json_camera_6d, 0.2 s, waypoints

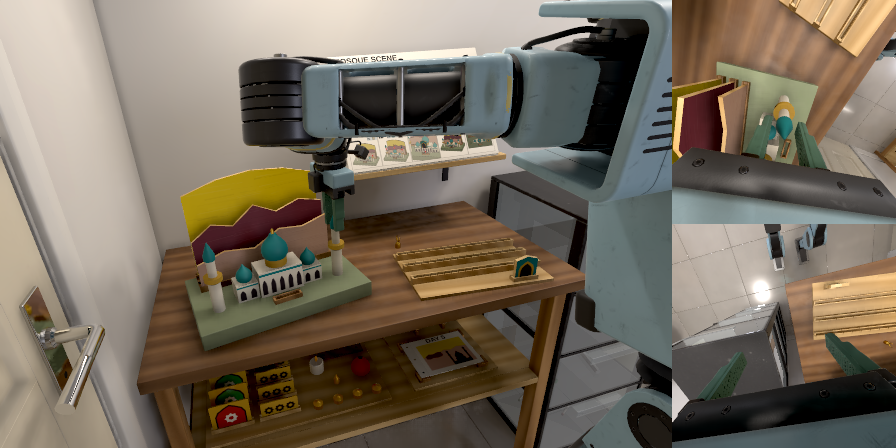R 555 -171 873, 5 91 41, -96 16 -23, 110. L -4 -5 856, 6 91 41, 44 35 -83, 33. Base. Camera 513, -5 -91 -41
{"right": {"position": [0.555, -0.171, 0.873], "rotation": [0.280, 0.383, -0.880, -0.959, 0.162, -0.234], "gripper": 0.110}, "left": {"position": [-0.004, -0.005, 0.856], "rotation": [0.894, -0.230, 0.384, 0.444, 0.346, -0.827], "gripper": 0.033}, "base": [0.000, 0.000, 0.000]}

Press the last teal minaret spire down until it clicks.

{"right": {"position": [0.555, -0.171, 0.873], "rotation": [0.280, 0.383, -0.880, -0.959, 0.162, -0.234], "gripper": 0.110}, "left": {"position": [-0.003, -0.013, 0.852], "rotation": [0.894, -0.231, 0.384, 0.444, 0.345, -0.827], "gripper": 0.033}, "base": [0.000, 0.000, 0.000]}
